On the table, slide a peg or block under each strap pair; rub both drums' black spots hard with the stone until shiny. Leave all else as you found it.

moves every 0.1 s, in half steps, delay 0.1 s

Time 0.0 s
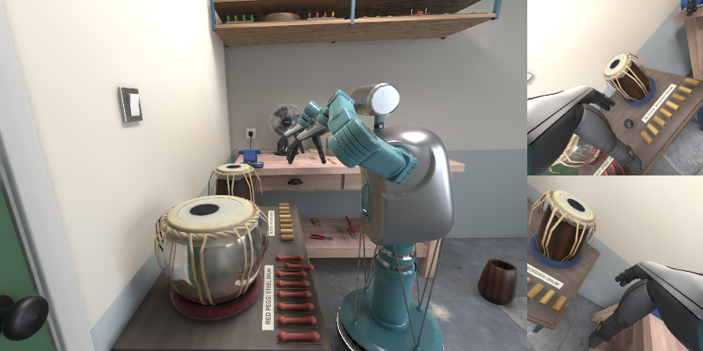C516 R532559569500600500402500520096t515488623i521606624m504606625e587530628 L537551478500600500598500479096t515512623i521394624m504394625e553525403

hold
R500496500 L500496500
R502488500e496500498 L502488500e496498504
R502478500e496498496 L502478500e496490506
R502468498e498488494 L502470500e498482504
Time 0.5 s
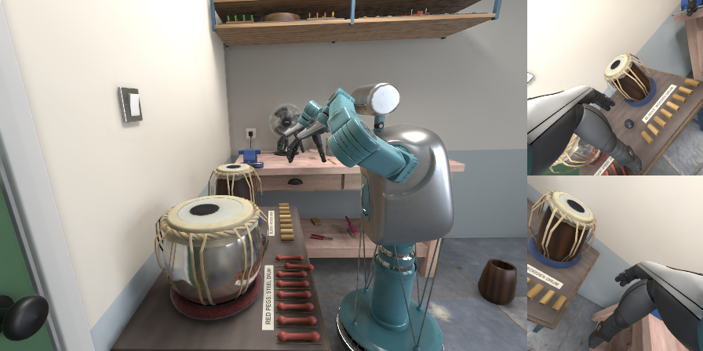C516 R532556569500600500402500520096t515488623i521606624m504606625e586530627 L538548478500600500598500479096t515512623i521394624m504394625e552524404

R502460498500500502500e502476492 L502460498500500502500e502474504
R502452500e504472492 L502452498e504468504
R500444500e502466490 L500444500e504462506
R500442500e503462488 L500444500e506460506
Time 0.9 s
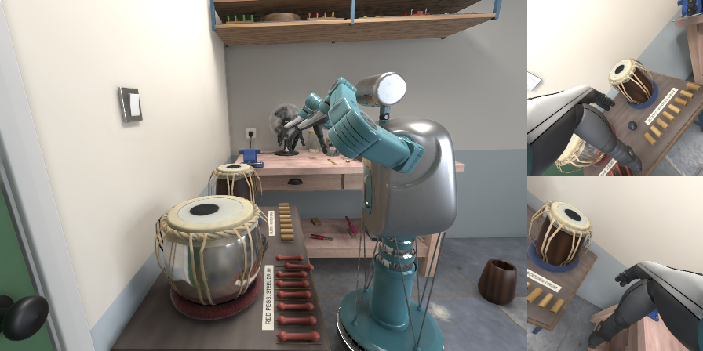C516 R532546568499600500402499521096t515488623i521606624m504606625e587524625 L538538478499600500598501479096t515512623i521394624m504394625e553517405

R500454500e504466492 L502454500e506464504
R500464500e506470494 L500462500e506470502
R500468500e504474494 L500468502e504474502
R500470500e504476494 L500470500e504474502
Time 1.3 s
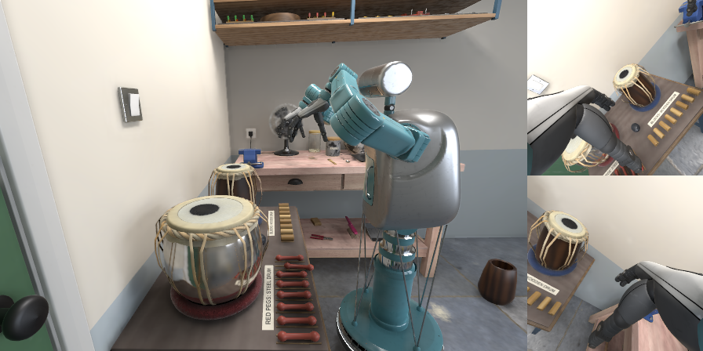C516 R533537568499600500402499520096t515488623i521606624m504606625e588517624 L538530478499600500598501479096t515512623i521394624m504394625e554510406

R500464500e506470494 L500464500e506468500
R500454500e506462492 L500454500e508460500
R500454500e506460492 L500454500e508460502
R500460502e506466494 L500460500e506466502
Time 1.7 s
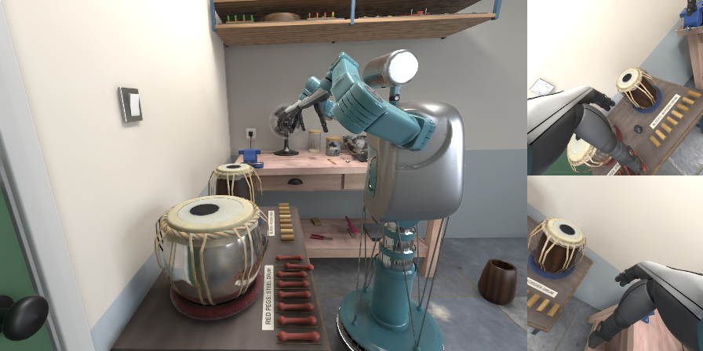C516 R533528568499600500402499520096t515488623i521606624m504606625e589510622 L538521478499600500598501479096t515512623i521394624m504394625e555503406

R498462500e504468494 L498464500e504470502
R500460500e504466492 L498458500e506466502
R500462500e504468494 L500462500e506466500
R500462500e504468494 L500462500e504466502
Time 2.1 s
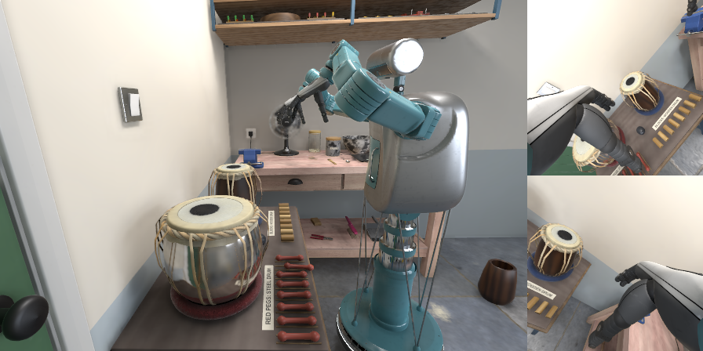C516 R533520568499600500402499520096t515488623i521606624m504606625e590503621 L538513478499600500598501479096t515512623i521394624m504394625e557496407

R498460500e504464492 L500460502e504464502
R500456500e504462492 L500456500e504462502
R500454500e502462492 L500452500e504460504
R500454500e502464492 L498454500e504462504
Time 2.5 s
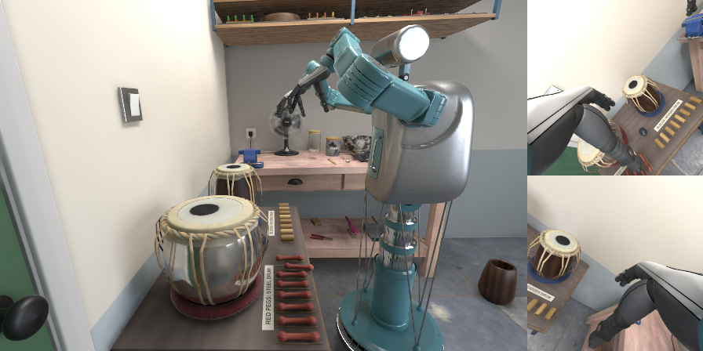C516 R532511568499600500402499520096t515488623i521606624m504606625e591496620 L538503478499600500598501479096t515512623i521394624m504394625e557488407

R498458500e500466492 L498458500e502466504
R498460500e500468492 L498460500e502466504
R498462500500500498500e500468492 L500460500e502466504
R500466502e500472494 L500466500e502468502
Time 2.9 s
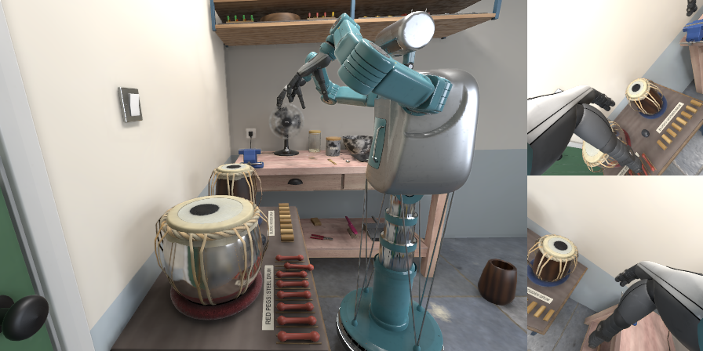C516 R532503568500600500402500520096t515488623i521606624m504606625e591489618 L538495478499600500598501479096t515512623i521394624m504394625e558481408

R500474500e500482494 L498476500500500498500e502478502
R498486500e496496494 L498486500e496494504
Re496506496
hold
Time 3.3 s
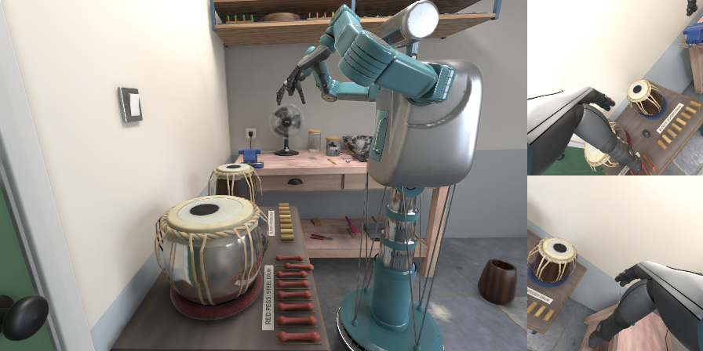C516 R532499568500600500402500520096t515488623i521606624m504606625e591487617 L537491478500600500598500479096t515512623i521394624m504394625e558478409

hold
hold
hold
hold
R500500500
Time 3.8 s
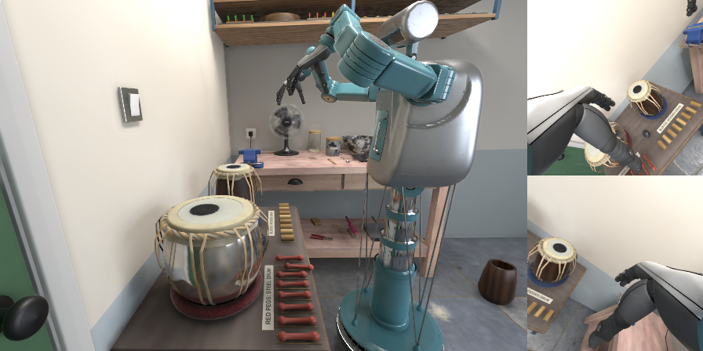C516 R532499569500600500402500520096t515488623i521606624m504606625e591487617 L537491478500600500598500479096t515512623i521394624m504394625e558478409

R498506500500502500500
R496514498498504500500
R492524496496504502500e496524496
R490532494496506502500e494536494
R488540493494508502500e494544492
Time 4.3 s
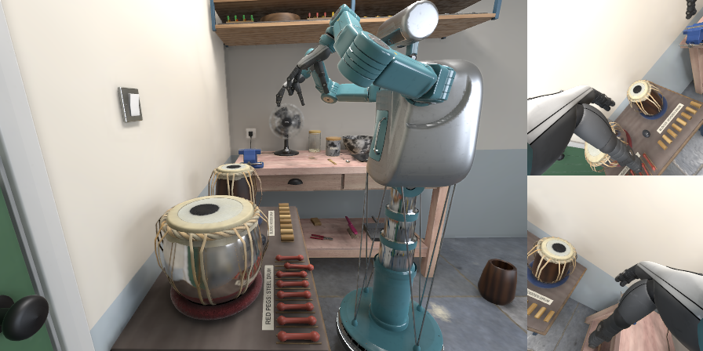C516 R531503568499600498403500523096t515488623i521606624m504606625e590492616 L537491478500600500598500479096t515512623i521394624m504394625e558478409

R486550491492510504500e496550492
R484558491490514504500e498558490
R486566491490516504500e501568486
R490572490488518503500e507574486
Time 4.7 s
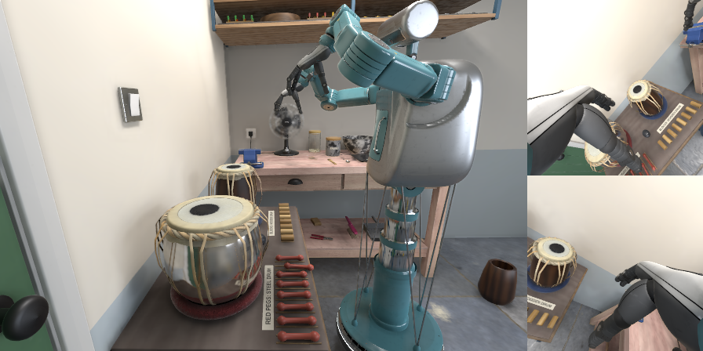C516 R528514566497600492405500531096t515488623i521606624m504606625e590504614 L537491478500600500598500479096t515512623i521394624m504394625e558478409

R492580490486520505500e513582485
R496584492484522505500e519586481
R500588492484524505500e527592477
R506590492484528503500e535592473
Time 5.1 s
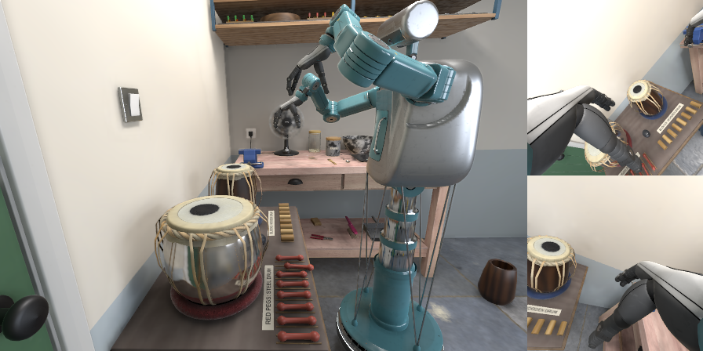C516 R526530564492598482411501545096t515488623i521606624m504606625e594522610 L537491478500600500598500479096t515512623i521394624m504394625e558478409

R514594497484530503500e543594472
R522594501484534503500e553594470 L500500500
R530596505484536503500e563590467
R538594510484540503500e574584463
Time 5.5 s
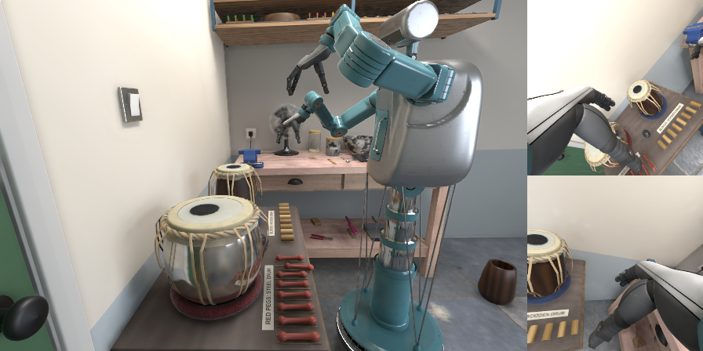C516 R529547563486595474421505561096t515488623i521606624m504606625e601536605 L537491478500600500598500479096t515512623i521394624m504394625e558478409

R545592514486542503500e582578461
R553590518488542501500e588572460
R563588525492542502500e592562460
R571582529494544500500e596554460
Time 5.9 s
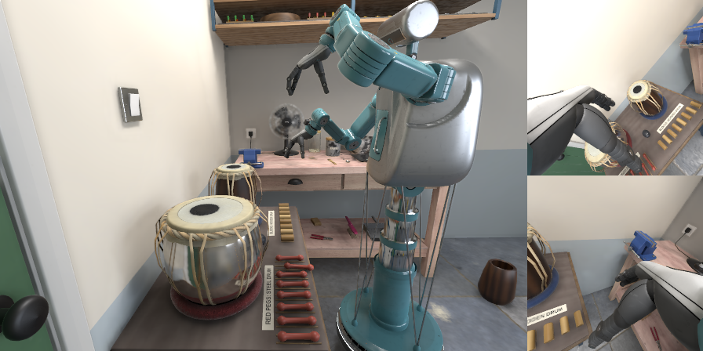C516 R539569566474592470445512583096t515488623i521606624m504606625e623556596 L537491478500600500598500479096t515512623i521394624m504394625e558478409

R577576531496544500500e598542458
R581570533498544498500e598532458
R586562538502542496500e596522460
R588554538506540496500e592514462
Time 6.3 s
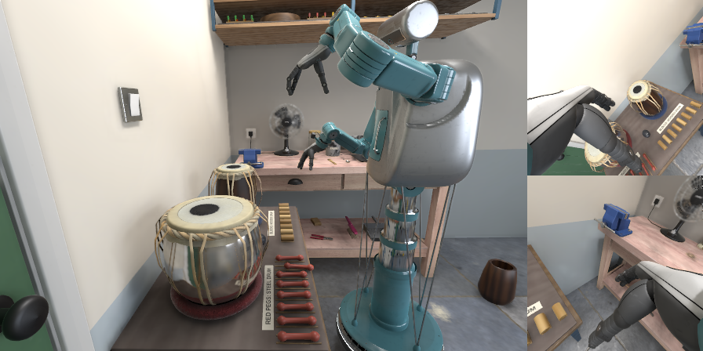C516 R552582572466591475470514594096t515488623i521606624m504606625e638562589 L537491478500600500598500479096t515512623i521394624m504394625e558478409

R589548536508536496500e588508464
R587540534508534496500e582502465
R583532534508530496500e575496469
R577524531510526496500e567492473
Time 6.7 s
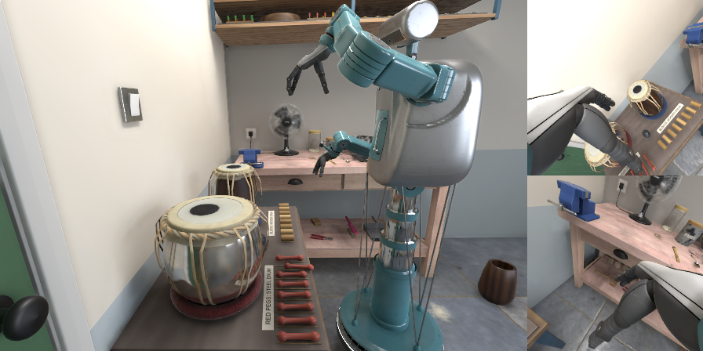C516 R571593581463592489497511599096t515488623i521606624m504606625e657564582 L537491478500600500598500479096t515512623i521394624m504394625e558478409

R571518527510524496500e557490476
R561512523510520496500e547488480
R551510518508516496500e539490482
R539506514506512496500e529492485
